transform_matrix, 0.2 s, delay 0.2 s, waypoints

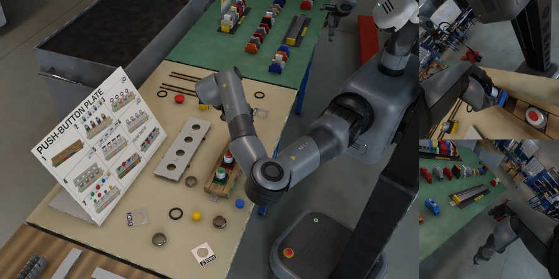R 441 -430 153, 0 0 -100, 58 -82 0, 96, tips 17 -13 122, 29 106 123, 6 107 125, -18 107 121. L 366 264 114, 1 -1 -100, 29 96 -1, 23, tips 17 -26 123, 25 -64 125, 6 -66 125, -14 -43 57. Base. Camera -190 1018 991, 48 -52 -71, -74 -67 0
right matrix: 0.816 0.578 0.003 0.441 0.578 -0.816 0.000 -0.430 0.002 0.002 -1.000 0.153; gripper: 0.096; thumb: 0.017 -0.013 0.122; index: 0.029 0.106 0.123; middle: 0.006 0.107 0.125; ring: -0.018 0.107 0.121
left matrix: -0.958 0.287 0.007 0.366 0.287 0.958 -0.008 0.264 -0.009 -0.005 -1.000 0.114; gripper: 0.023; thumb: 0.017 -0.026 0.123; index: 0.025 -0.064 0.125; middle: 0.006 -0.066 0.125; ring: -0.014 -0.043 0.057
base: 0.000 0.000 0.000

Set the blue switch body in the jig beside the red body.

right matrix: 0.816 0.578 0.002 0.442 0.578 -0.816 -0.001 -0.430 0.001 0.003 -1.000 0.153
left matrix: -0.963 0.269 -0.001 0.363 0.269 0.963 -0.004 0.283 0.000 -0.004 -1.000 0.092; gripper: 0.008; thumb: 0.020 -0.053 0.114; index: 0.024 -0.051 0.120; middle: 0.006 -0.049 0.117; ring: -0.013 -0.043 0.057
